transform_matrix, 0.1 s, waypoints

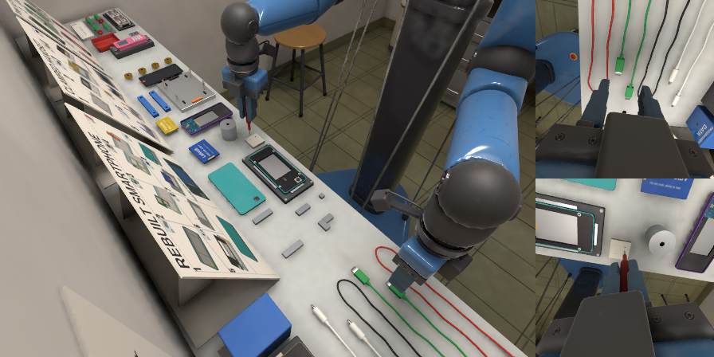R 355 -171 100, 0 0 -100, 37 -93 0, 13. L 396 332 102, 0 0 -100, 100 -1 0, 43. Base. Camera 693 349 605, -38 -50 -78, -78 63 -2
right matrix: 0.930 0.368 0.000 0.355 0.368 -0.930 -0.002 -0.171 -0.001 0.002 -1.000 0.100; gripper: 0.013
left matrix: 0.008 1.000 -0.001 0.396 1.000 -0.008 -0.004 0.332 -0.004 0.000 -1.000 0.102; gripper: 0.043
base: 0.000 0.000 0.000

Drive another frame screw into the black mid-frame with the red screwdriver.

right matrix: 0.930 0.367 0.000 0.356 0.367 -0.930 -0.001 -0.172 0.000 0.001 -1.000 0.089; gripper: 0.000
left matrix: 0.009 1.000 0.007 0.396 1.000 -0.009 -0.005 0.332 -0.005 0.007 -1.000 0.102
base: 0.001 0.000 0.000
